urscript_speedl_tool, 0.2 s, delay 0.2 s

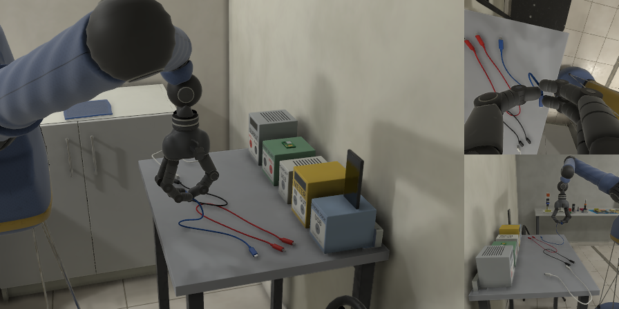R -106 634 1171, 0 100 -1, -92 -1 -39, 0, tips 0 -13 159, 15 5 160, -15 12 160. Camera 778, 0 41 91, 100 0 0

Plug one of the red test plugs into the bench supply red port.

speedl(in_tool([-0.117, 0.000, 0.148, 0.00, 0.00, 0.63]), a=5)
rq_move(255)
set_thumb([0.000, 0.000, 0.000])
set_index([0.000, 0.000, 0.000])
set_middle([0.000, 0.000, 0.000])
